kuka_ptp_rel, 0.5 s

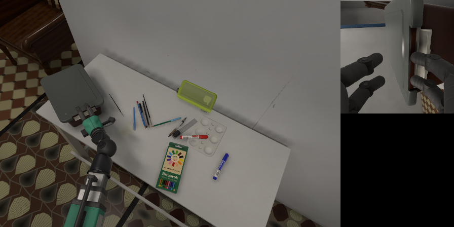R joints -68 29 29 70 -44 105, 165 725 147, -34 91 -24, 8 -22 -97, 36, tips 18 -26 146, 18 26 146, -18 27 146, -18 -26 147. Torso joints 615. Camera 362 119 1025, 17 50 -85, 97 -24 5

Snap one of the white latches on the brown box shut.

PTP_REL {A1 -0.10, A2 7.3, A3 7.4, A4 -9.08, A5 -2.01, A6 6.58}
GRIP(49.1)
SET_thumb({thumb_x 0.0, thumb_y -6.1, thumb_z 0.0})
SET_index({index_x 0.0, index_y 6.5, index_z 0.1})
SET_middle({middle_x 0.0, middle_y 6.6, middle_z 0.1})
SET_ring({ring_x 0.0, ring_y -6.8, ring_z 0.1})
